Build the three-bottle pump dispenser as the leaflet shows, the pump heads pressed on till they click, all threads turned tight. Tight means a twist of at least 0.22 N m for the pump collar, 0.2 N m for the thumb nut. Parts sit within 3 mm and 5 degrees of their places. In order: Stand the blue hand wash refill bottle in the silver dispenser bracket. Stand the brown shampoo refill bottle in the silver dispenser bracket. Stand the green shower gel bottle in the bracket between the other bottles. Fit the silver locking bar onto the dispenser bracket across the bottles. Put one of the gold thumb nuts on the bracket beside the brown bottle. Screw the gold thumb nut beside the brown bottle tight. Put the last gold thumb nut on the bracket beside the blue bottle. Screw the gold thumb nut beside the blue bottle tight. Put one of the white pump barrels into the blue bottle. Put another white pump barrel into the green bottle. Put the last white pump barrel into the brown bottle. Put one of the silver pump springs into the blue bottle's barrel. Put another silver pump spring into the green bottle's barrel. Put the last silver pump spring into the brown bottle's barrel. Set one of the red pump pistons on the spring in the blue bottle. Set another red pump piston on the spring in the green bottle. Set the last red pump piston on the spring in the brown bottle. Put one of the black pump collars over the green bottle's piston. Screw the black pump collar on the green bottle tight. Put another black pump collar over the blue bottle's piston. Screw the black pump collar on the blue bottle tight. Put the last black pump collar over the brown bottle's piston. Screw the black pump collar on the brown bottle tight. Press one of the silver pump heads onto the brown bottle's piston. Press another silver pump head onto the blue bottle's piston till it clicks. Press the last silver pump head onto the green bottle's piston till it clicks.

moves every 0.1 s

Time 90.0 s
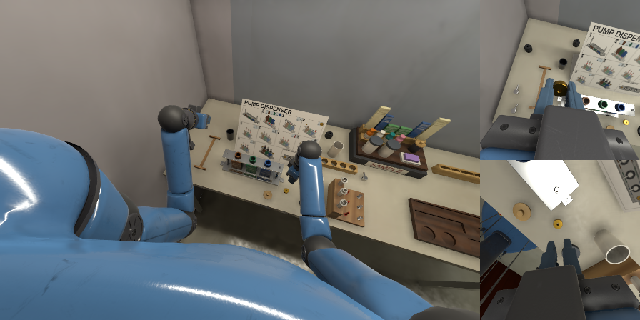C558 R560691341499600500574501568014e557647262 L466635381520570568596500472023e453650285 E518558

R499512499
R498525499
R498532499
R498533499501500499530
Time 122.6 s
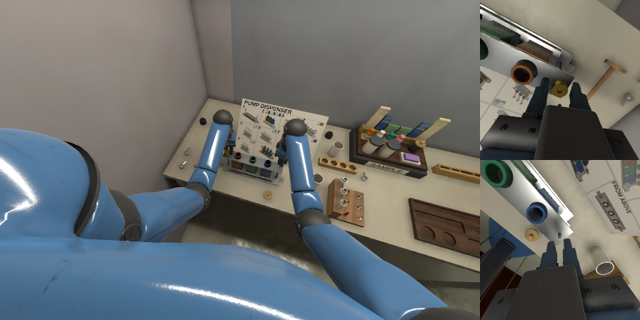C558 R548682358500600500575500566014e552638279 L484691379500600500400500502037e463643302 E518558

L500499500500451500500
L500500500500443500500
L500500500500443500500
L500500499500442500500
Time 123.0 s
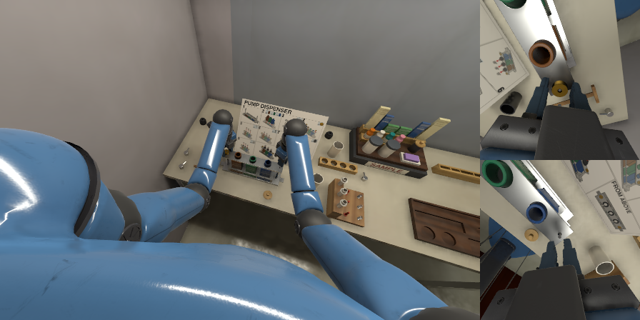C558 R548682358500600500575500566014e552638279 L484691379500600500429500430037e463643302 E518558

L500500499500442500500
L500500500500443500500
L500499500500442500500
L500499500500442500500
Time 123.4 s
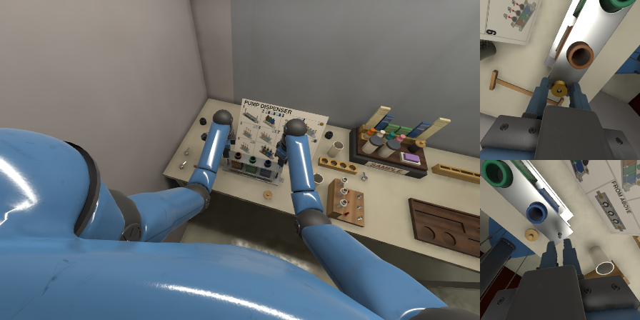C558 R548682358500600500575500566014e552638279 L484691379500600500509500400037e463643302 E518558

L500500500500442500500
L500500500500443500500
L500499499500443500500
L500499499500442500500
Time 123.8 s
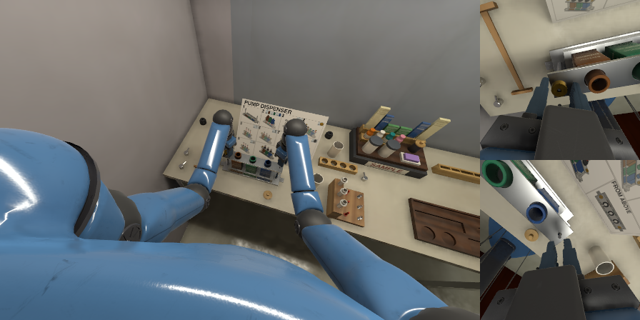C558 R548682358500600500575500566014e552638279 L484691379500600500582500443037e463643302 E518558

L500500500500442500500
L500500500500442500500
L500500500500443499500
L500500500500443499500
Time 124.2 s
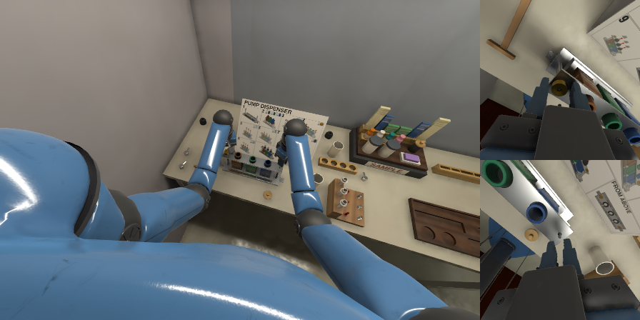C558 R548682358500600500575500566014e552638279 L484691379500600500596500527037e463643302 E518558

L500499500500442500500
L500499500500442500500
L500500500500442500500
L500500499500442500500
